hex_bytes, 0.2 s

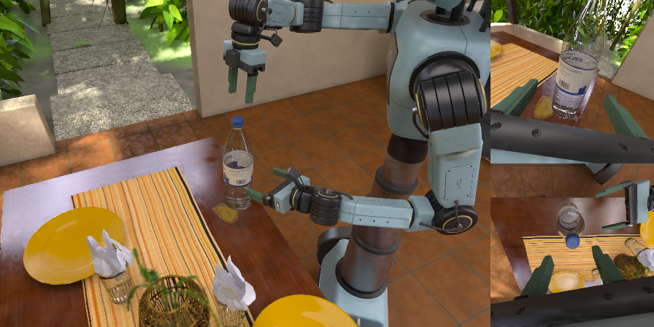R -9 464 837, -9 99 -11, 61 -3 -79, 60. L 54 686 741, -67 25 70, 72 -1 70, 103. Camera 853, 0 64 77, 100 0 0

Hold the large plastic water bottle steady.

7947FD88C8379068617416E88438D77ED7E6802105
